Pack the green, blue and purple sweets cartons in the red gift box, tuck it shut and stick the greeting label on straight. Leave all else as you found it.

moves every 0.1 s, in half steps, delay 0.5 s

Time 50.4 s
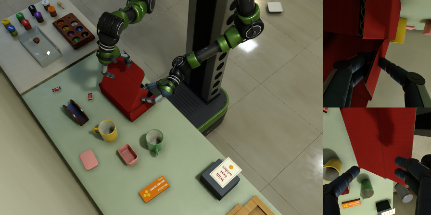C559 R457753445518597514573477565062t500460646i512539646m488539647e481728525 L477788436407518467534504406000t500509644i512494645m488494645e593733490

R522550524496500504500
R517548519492500509500m500502500
R513542515483500517500
R509532511478500526500i500501501
R504526507472500532500
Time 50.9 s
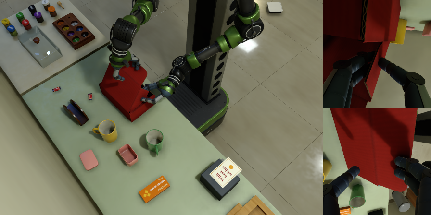C559 R465760450517597515572478566061t500460646i512538646m488538646e485732532 L477789436407518468534504406000t500509644i512494645m488494645e593733490

R500526506471500533500
R496532502471500530500 Lt500495498i500515491m500507497
R491536497474498527500 Lt500494498i500516491m500508497
R493530496482498519500m500499500 Lt500495498i500515491m500507497
Lt500496499i500513493m500506498
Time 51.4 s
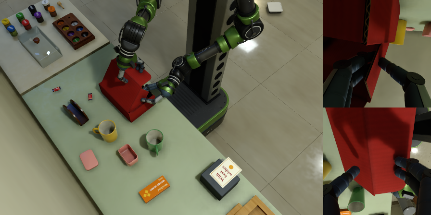C559 R467768452505600505573493568062t500460646i512538646m488539646e489736543 L477790436407518468534504406000t500509644i512494645m488494645e593733490

Li500512494m500505498
hold
Lm500504498
Li500511494
Lt500498499i500505497m500502499
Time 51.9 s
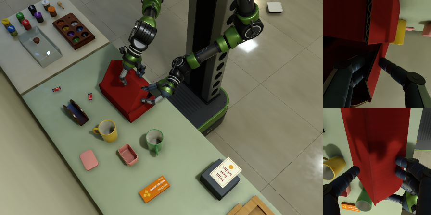C559 R466773451489599490572515568062t500460646i512540647m488539646e491738553 L477789435407518467534504406000t500510644i512495645m488494645e593733490

Ri500499500m500500501 L503498503t500501500i500499500m500499500
Lt500502500i500498500m500498500
Lt500503500i500497500m500497500
Lt500504500i500497500m500496500
Ri500498500 Lt500509500i500489500m500488500
Lt500511501i500486501m500482501
Li500487501m500481500
Lm500484500
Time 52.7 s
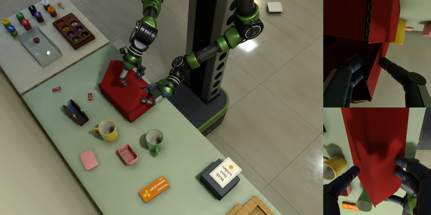C559 R466773451488599489572516568063t500460646i512540647m488539647e491738553 L477789435407519467534504406002t500512645i512493646m488493646e593733490

Rm500499500 Lm500489499
L503498503t500501500i500498500m500493500
Ri500497500 L509496505m500497500
L521494509m500500501
Ri500497499 L537492513m500502501
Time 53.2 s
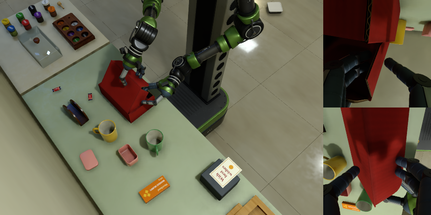C559 R466773451488599489572516568063t500460646i512540647m488539647e491738553 L477789435407519467534504406029t500523645i512479646m488476646e593733490

Rm500499499 L553490520m500504501
L564486523m500505500
Ri500497500 L567484514507500493500m500506500
Rm500499500 L565482496519500483500m500505500
L545482476528502474500
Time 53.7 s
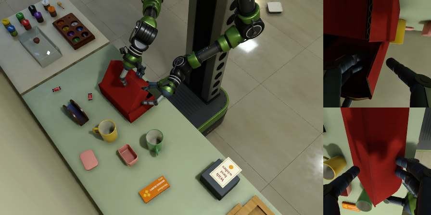C559 R466773451488599489572516568063t500460646i512540647m488539647e491738553 L479789436407519467534504406035t500525645i512476647m488468646e596732491

Ri500497500 L519484466532502472500
L492484459529502473500
Ri500497500 L474486455529502473500
Rm500500501 L464488451531504471500
L461492448532504470500
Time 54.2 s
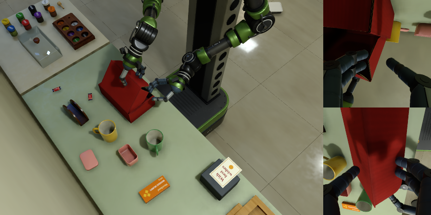C559 R466773451488599489572516568062t500460646i512539646m488539646e491738553 L491787438409526468534508406032t500525645i512476647m488475647e606726500

L456492447536504468500
L452494446537504467500
Ri500496500 L449492446539504465500
Rm500499500 L447494452537504464500
Ri500496501 L445496456537504464500
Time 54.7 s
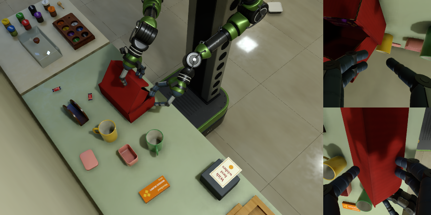C559 R466773451488599489572516568062t500460646i512539646m488539646e491738553 L489784429416549477537521409032t500525645i512476647m488476647e594730506

L441498463537504464500
L439500469537504464500
L434504476536502462500
L430506483536502462500
L428508492536502462500
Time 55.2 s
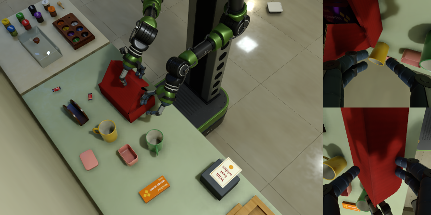C559 R466773451488599489572516568062t500460646i512539646m488539647e491738553 L480784418430571494542534416032t500525645i512476647m488476647e573738492

L426510496536502462500
Ri500497499 L428520500532502467500
Rm500500499 L434536506528502471500
Rm500500499 L445560511518502481500
L458580518510500490500
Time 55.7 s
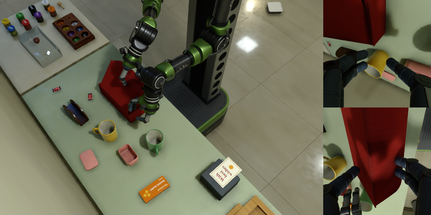C559 R465773450488599489572516568062t500460646i512539647m488539647e491738553 L467785412450585516550544425032t500525645i512476647m488476647e549737470

R499510499500502500500 L478582526
R498524493501504499500m500500501 L495568531
R496536490 L505544527
R497544492501504499500 L506522517
R498546496
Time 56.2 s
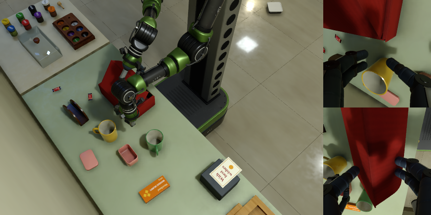C559 R465774450488599489572516568062t500460646i512539646m488539646e491738553 L454793413468588534558547434032t500525645i512476647m488476647e529730457

R499546499497502503500
R501544501493500507500i500499501m500499500
R506544508490500510500
R512544514486500514500
R514544517483500517500
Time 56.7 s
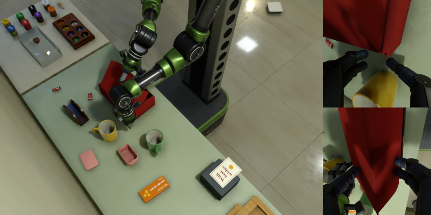C559 R465779449489599491574514566062t500460646i512538646m488539647e491738551 L452804418469588535559547434032t500525645i512476647m488476647e529730458

R517540517492500509500
R516536515504500496500t500501500i500498500m500499499
R512526511511500486500t500505499i500496499m500497499
Rt500508499i500495499m500495499
Rt500508500m500495500
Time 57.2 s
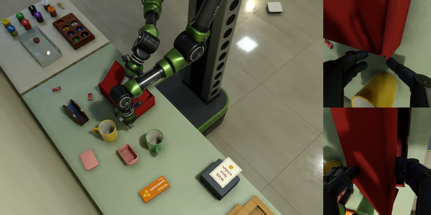C559 R466787450483597485573523565064t500459645i512540647m488540647e492738557 L452804418469588535559547434032t500525645i512476647m488476647e529730458

hold
hold
hold
hold
R509508511514500486500t500505500i500497500m500497500
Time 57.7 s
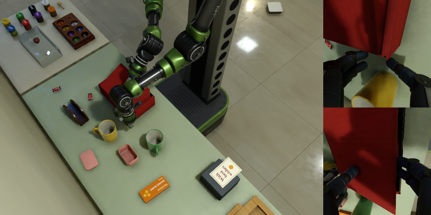C559 R468792451485598485573521565066t500458645i512540647m488541646e492738557 L452804417469588535559547434032t500525645i512476647m488476647e529730458

R516508518524500475500t500501500i500499500m500499500 L500496500
R520510519530498468500t500499500i500501500m500501500 L500486492
R517512517529498470500t500501500i500502500m500502500 L500470480
R513518512521498478500t500501500 L507440473
R507522510512500487500 L516412471
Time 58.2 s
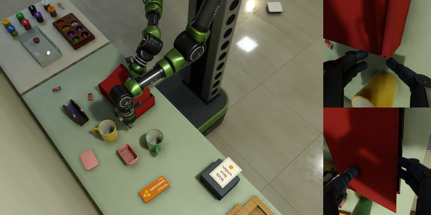C559 R468792452485598486573521565065t500457645i512540647m488540647e492738557 L452804418469588535559547434032t500525645i512476647m488476647e529730458

R506520508 L538398472501496501500
R503510506t500503500 L560404472503488503500
R503486506 L590436473504476504500
R499464507 L614470474506466506500
R476446519498504496500t500503500i500501500m500501500 L631498476507458507500
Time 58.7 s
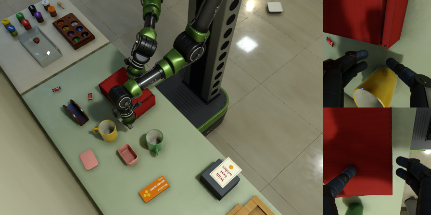C559 R471794454502600502574497567071t500453645i512542647m488542647e491738551 L452799414469588535559547434032t500525645i512476647m488476647e529730457

R450440535494508494500t500501501 L638510477507456507500
R419452558491512492500 L638512480506454508500
R400468573489514492500 L637512479506456508500
R390480580487516490500 L635512480503456508500
R386486582487518490500 L634514479503456508500
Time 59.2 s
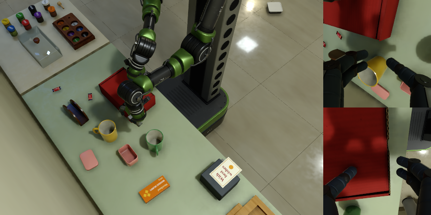C559 R471792455504600503574495567069t500456645i512542647m488542647e491738552 L468784408462587532566550444032t500525645i512476647m488476647e541734461

R386488582489518492500 L637514479503454508500
R386488582487518493500 L635514477503454508500
R386488582487516493500 L637514473503454508500
R388488579486516495500 L632516469500454508500
R402490570489514495500 L629516461500454508500
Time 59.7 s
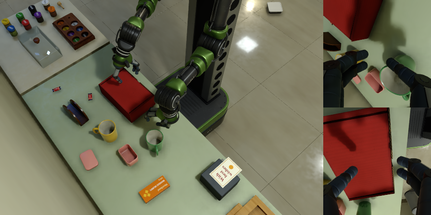C559 R454784467510599496580495560069t500456646i512543647m488543647e490739562 L495787403448583521577556469032t500525645i512476647m488476647e556738472

R422492555490512496500 L628516453499454510500
R451494536 L623516444499454510500
R476496519497504500500 L620516438497456509500
R493498507 L617516432497456509500
L616516431497456509500
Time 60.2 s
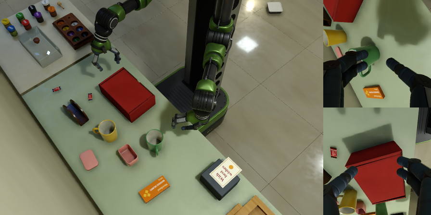C559 R431782483515598485586495550069t500456646i512543647m488543647e492739566 L523790397438578504578562496032t500525645i512476647m488476647e562739480

L615516430497454509500
L615516430496454507500
L615516430496454507500
L612516433494456506500
L596512440494460506500
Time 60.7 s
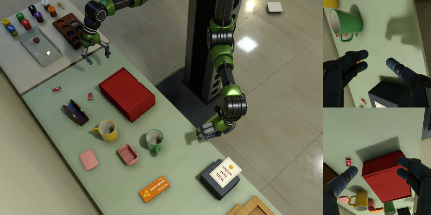C559 R422781488516597481588495547069t500456646i512543647m488543647e491739566 L547793384434573483571568519032t500525645i512476647m488476647e563739475

L578510453496468504500
L550504471497480503500
hold
hold
hold
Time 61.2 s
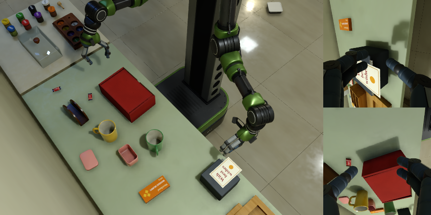C559 R422781488515597481588495547069t500456646i512543647m488543647e491739566 L571797368439569461557573538032t500525645i512476647m488476647e568737464

hold
hold
hold
R502498504
hold
